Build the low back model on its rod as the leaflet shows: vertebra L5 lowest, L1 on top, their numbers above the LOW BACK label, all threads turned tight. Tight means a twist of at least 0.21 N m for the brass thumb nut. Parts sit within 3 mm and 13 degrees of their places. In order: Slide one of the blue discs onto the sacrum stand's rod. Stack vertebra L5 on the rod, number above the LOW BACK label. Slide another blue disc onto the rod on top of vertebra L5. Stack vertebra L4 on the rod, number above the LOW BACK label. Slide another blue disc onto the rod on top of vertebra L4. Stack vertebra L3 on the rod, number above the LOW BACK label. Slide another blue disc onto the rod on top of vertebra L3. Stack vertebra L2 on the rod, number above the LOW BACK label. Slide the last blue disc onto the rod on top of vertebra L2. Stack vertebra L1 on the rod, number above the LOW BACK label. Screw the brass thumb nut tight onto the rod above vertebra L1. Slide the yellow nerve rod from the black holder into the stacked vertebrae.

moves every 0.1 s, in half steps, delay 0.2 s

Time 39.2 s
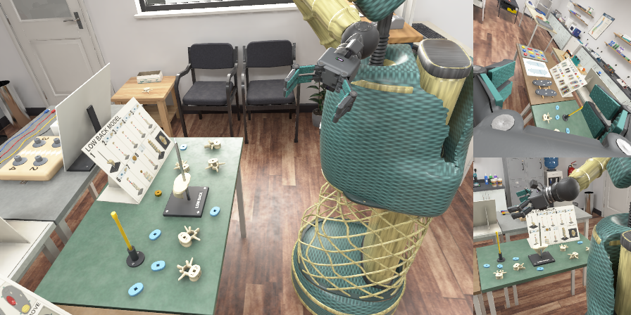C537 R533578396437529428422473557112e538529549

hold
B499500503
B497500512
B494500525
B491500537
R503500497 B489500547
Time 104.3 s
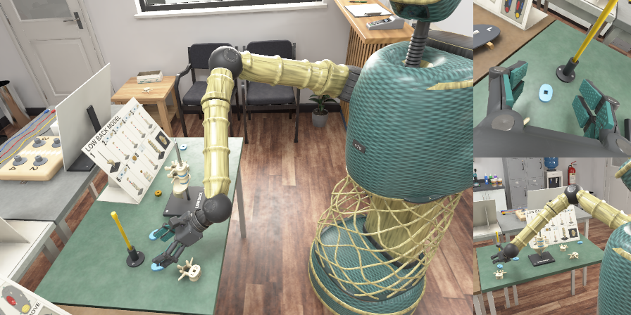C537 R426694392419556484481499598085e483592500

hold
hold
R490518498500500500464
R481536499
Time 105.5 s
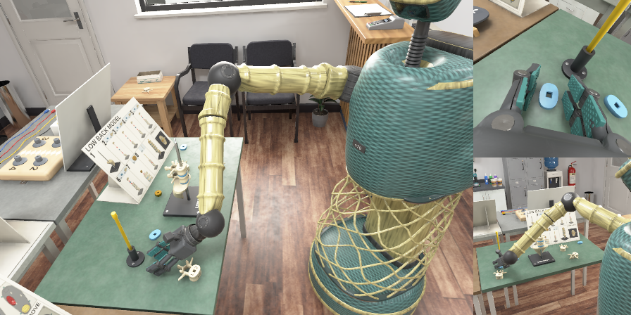C537 R420707390419556483480500598049e481603496

hold
hold
hold
hold
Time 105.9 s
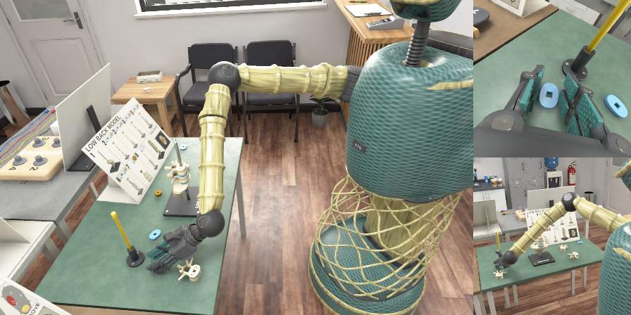C537 R420707390419556483480500598031e481604496

hold
R500472500
R499444502
R506422507500496500500e510442525
R515416517500490500500e509432542
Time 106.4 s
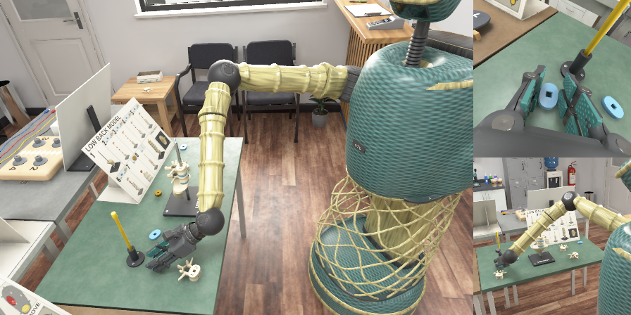C537 R420703390419556483480500598031e481602497

R526416532500482500500e508428569
R535420543501476498500
R538422551501472498500
R537422555498470499500
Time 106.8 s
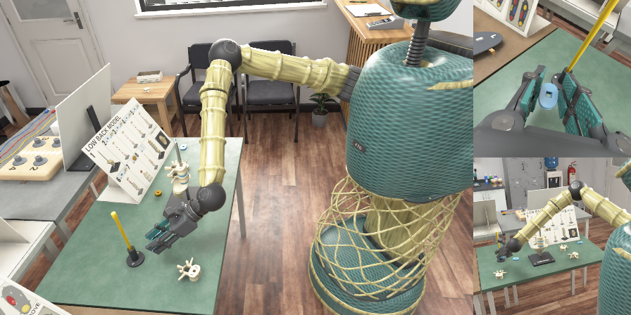C537 R424685396421556475470500595031e483588506

R534422556498470499500
R531424559501468498500
R528424560501466498500
R527424564500466500500
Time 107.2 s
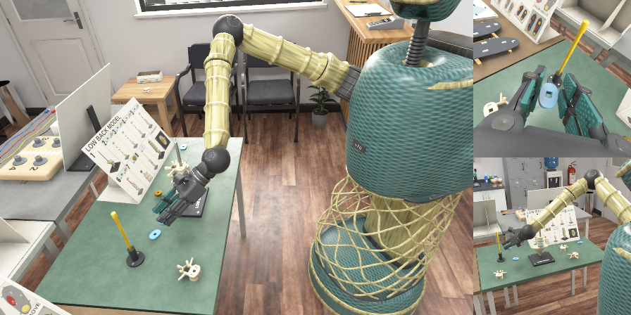C537 R432668408428556458450500586031e486575531

R523426567500466500500e549450611
R518430569501464498500e559444602
R515432568501464498500e569436587
R509434570501464498500e581424563
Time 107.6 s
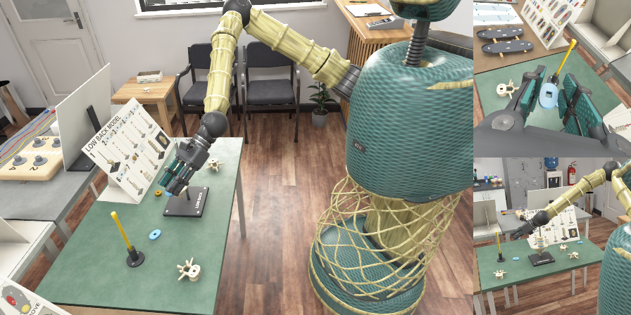C537 R438652422441556442429499571031e495564556

R506440569501464498500e591404526
R502442567498466499500e600388485
R495442569500468500500e597392460
R489442573500466500500
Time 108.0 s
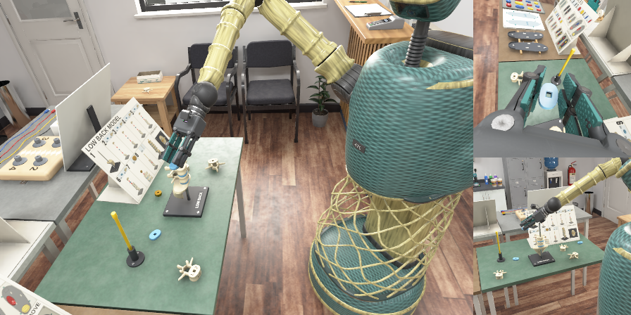C537 R440640436457556429415500552031e511549571

R487450579503464499500
R482458579503464499500
R484486563502472501500
R489520541500482500500
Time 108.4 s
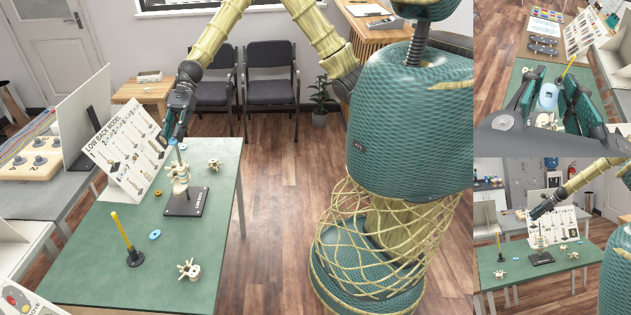C537 R438626455479556420403500525031e528532566

R493534519500490500500
R496528505
R500518500
R503514499
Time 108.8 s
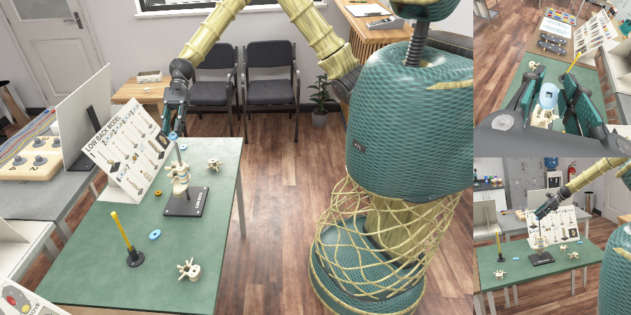C537 R436630463489556418401500513031e527534569

hold
hold
hold
hold
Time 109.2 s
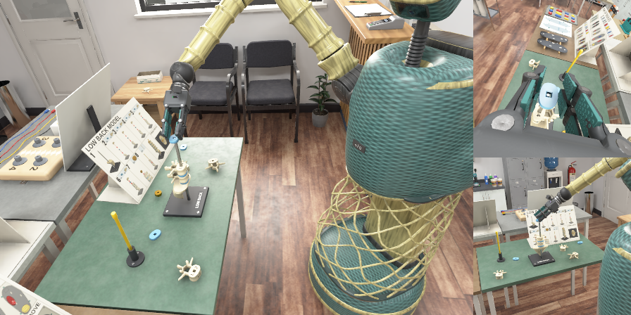C537 R436633463489556418401500513031e525536569

R501518498
R500542500
R500568500
R502586501
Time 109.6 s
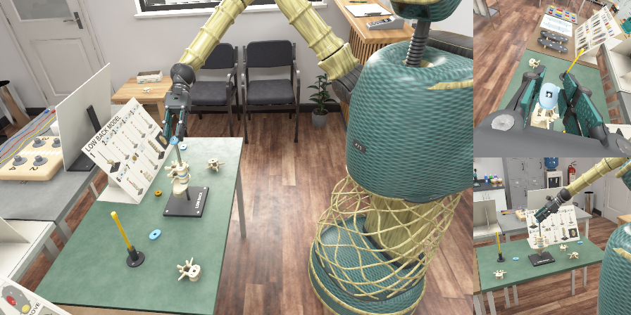C537 R436635462489556418401499513031e524536569

R501594498
R501588498
R503564499
R502536501
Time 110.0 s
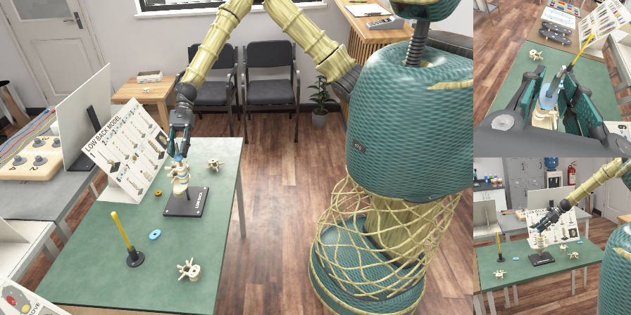C537 R436654462489556418401500513031e515547573

R502512501
hold
R501502498
hold
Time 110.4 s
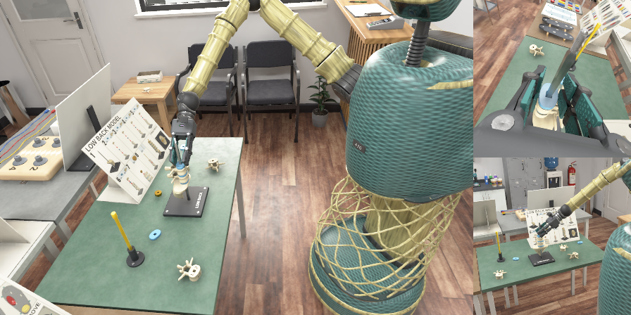C537 R436661463489555418401499513031e510554576

R500500500500500500500
hold
hold
hold
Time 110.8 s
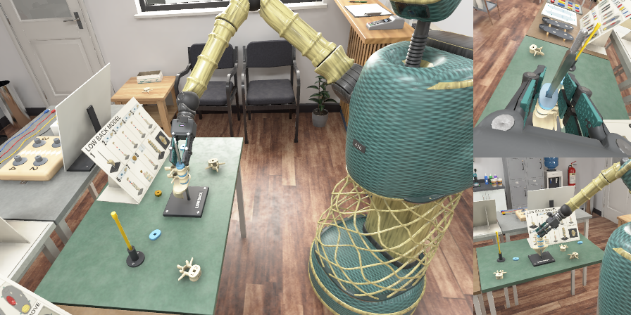C537 R436661463489555417401500513031e510554576

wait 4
R501500498500500500517
hold
hold
hold
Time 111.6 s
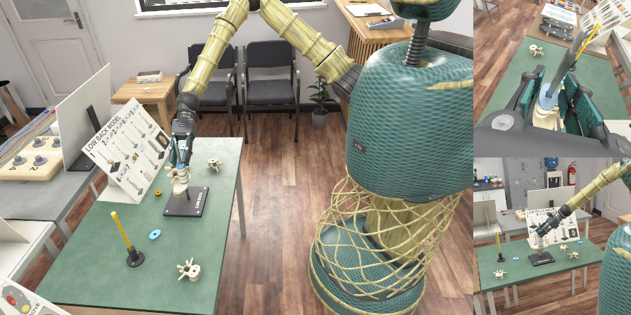C537 R436661463489555417401500513041e510554576

hold
R502488516503500499500
R507472543503500499540
R513466567500498500540
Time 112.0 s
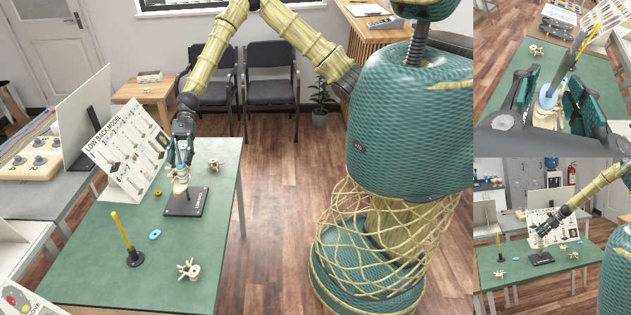C537 R436661463489556418401500513049e510554576

R516478581500498500540
R518506586503496499529
R523536584504494500500
R526554583504492500500
